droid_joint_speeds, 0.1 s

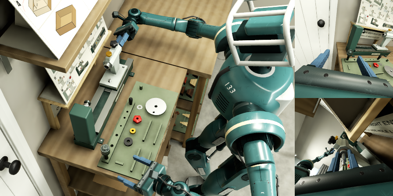R joints 32 49 -17 61 140 -85 132, 530 -333 212, 29 96 1, 73 -21 -65, 25. L joints -30 80 3 131 -16 -10 -97, 445 257 196, 83 -49 -26, -51 -86 -1, 86. Torso joints 451. Base. Camera 406 776 1324, -1 -59 -80, -100 -3 4

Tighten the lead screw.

[0.04, -0.02, -0.01, -0.05, -0.01, -0.02, 0.00, 0.87, 0.01, 0.00, -0.01, 0.00, 0.00, 0.00, 0.00, 0.22, 0.000, 0.000, 0.000, 0.00]
